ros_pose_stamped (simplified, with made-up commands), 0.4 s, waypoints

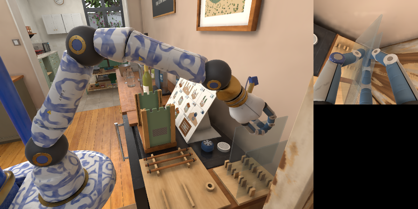R 709 -160 244, 69 -8 -72, -8 -100 4, 0, tips 0 -9 146, 5 4 146, -5 4 146. Base. Camera 303 -470 539, 21 87 -44, 96 -27 -6
pose: {position: {x: 0.7088, y: -0.1600, z: 0.2442}, orientation: {x: 0.926, y: -0.031, z: 0.376, w: 0.032}}
gripper: {position: 0.0000}
thumb: {thumb_x: 0.0000, thumb_y: -0.0091, thumb_z: 0.1458}
index: {index_x: 0.0047, index_y: 0.0043, index_z: 0.1459}
middle: {middle_x: -0.0050, middle_y: 0.0045, middle_z: 0.1457}
base: {forward: 0.0000, left: 0.0000, turn_left: 0.000}

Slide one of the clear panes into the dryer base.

pose: {position: {x: 0.6831, y: -0.1032, z: 0.2956}, orientation: {x: 0.943, y: 0.091, z: 0.321, w: 0.008}}
gripper: {position: 0.0403}
thumb: {thumb_x: 0.0000, thumb_y: 0.0202, thumb_z: 0.1245}
index: {index_x: -0.0282, index_y: -0.0166, index_z: 0.1119}
middle: {middle_x: 0.0272, middle_y: -0.0157, middle_z: 0.1114}
base: {forward: 0.0000, left: -0.0001, turn_left: 0.000}
